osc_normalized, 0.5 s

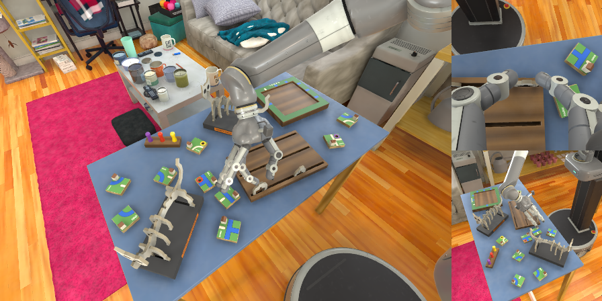R 510 211 101, -64 12 -76, 14 99 4, 24, tips 0 -25 176, 30 125 157, 0 23 178, -30 122 159. Camera 255 455 638, 56 -29 -77, -50 -86 -4

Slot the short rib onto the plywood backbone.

[0.007, 0.003, -0.017, 0.005, -0.005, 0.017, 0.68, 0.000, 0.000, 0.000, 0.000, 0.000, 0.000, 0.000, 0.000, 0.000, 0.000, 0.000, 0.000]
